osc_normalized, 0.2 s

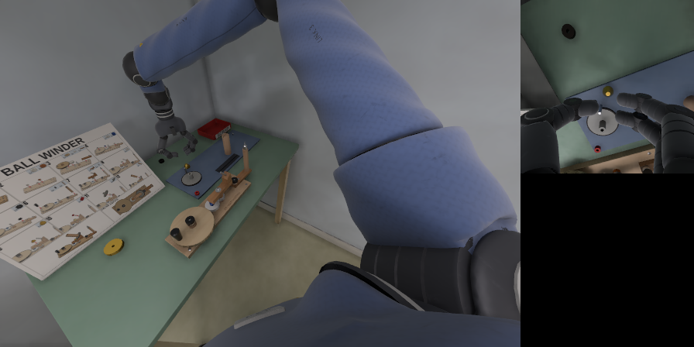R 839 -3 88, -2 0 -100, 14 -99 0, 25, tips 0 -24 158, 15 23 160, -15 23 160. Base. Camera 131 -40 576, 63 -32 -70, -45 -89 0

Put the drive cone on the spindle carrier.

[-0.004, 0.003, -0.136, 0.000, 0.000, 0.000, 0.67, 0.000, 0.000, 0.000, 0.000, 0.000, 0.000, 0.000, 0.000, 0.000, 0.000, 0.000, 0.000]
